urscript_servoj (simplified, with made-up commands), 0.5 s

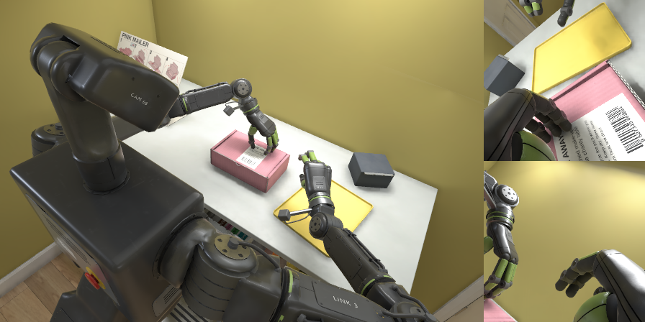R joints 60 66 -87 114 97 27 -28, 526 -150 974, 68 53 -50, 39 30 87, 41, tips 14 19 125, 24 75 126, 6 75 125, -10 40 66, -21 39 60. L joints 73 17 -61 57 92 -76 -52, 587 41 909, 0 -1 -100, -10 99 -1, 40, tips 15 -20 124, 21 -74 126, 5 -76 125, -13 -74 122, -28 -76 110. Torso joints 389. Base. Camera -123 -347 1565, 62 41 -67, 59 -80 7
right: servoj([1.0503, 1.1468, -1.5186, 1.9838, 1.7003, 0.4779, -0.4858])
right: rq_move(146)
right: set_thumb([0.014, 0.019, 0.125])
right: set_index([0.024, 0.075, 0.126])
right: set_middle([0.006, 0.075, 0.125])
right: set_ring([-0.010, 0.040, 0.066])
right: set_little([-0.021, 0.039, 0.060])
left: servoj([1.2680, 0.2934, -1.0641, 0.9915, 1.6044, -1.3238, -0.9048])
left: rq_move(148)
left: set_thumb([0.015, -0.020, 0.124])
left: set_index([0.021, -0.074, 0.126])
left: set_middle([0.005, -0.076, 0.125])
left: set_ring([-0.013, -0.074, 0.122])
left: set_little([-0.028, -0.076, 0.110])
set_torso([0.389])
set_base([0.000, 0.000, 0.0000])

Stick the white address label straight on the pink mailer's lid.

right: servoj([1.0504, 1.1457, -1.5186, 1.9836, 1.7017, 0.4779, -0.4871])
right: rq_move(145)
right: set_thumb([0.015, 0.018, 0.125])
right: set_index([0.024, 0.074, 0.126])
right: set_middle([0.006, 0.076, 0.125])
right: set_ring([-0.010, 0.040, 0.065])
left: servoj([1.2964, 0.2353, -1.0585, 0.8510, 1.6062, -1.3342, -0.9820])
left: rq_move(146)
left: set_thumb([0.015, -0.020, 0.125])
left: set_middle([0.004, -0.077, 0.126])
left: set_ring([-0.012, -0.074, 0.122])
set_base([0.000, 0.000, -0.0001])
